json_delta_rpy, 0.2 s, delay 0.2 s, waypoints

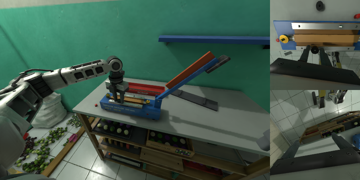R 319 -251 221, 0 0 -100, 0 100 0, 110. L 451 267 92, 0 0 -100, -8 -100 0, 34. Base. Camera 122 34 426, 77 32 -56, 38 -93 0

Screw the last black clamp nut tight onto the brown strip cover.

{"right": {"position": {"x": -0.1, "y": 0.3, "z": -0.4}}, "left": {"position": {"x": 2.8, "y": -0.3, "z": 21.5}, "rotation": {"roll": 0.1, "pitch": -0.2, "yaw": 14.4}}, "base": {"forward": 0.2, "left": -0.1, "turn_left": 0.0}}
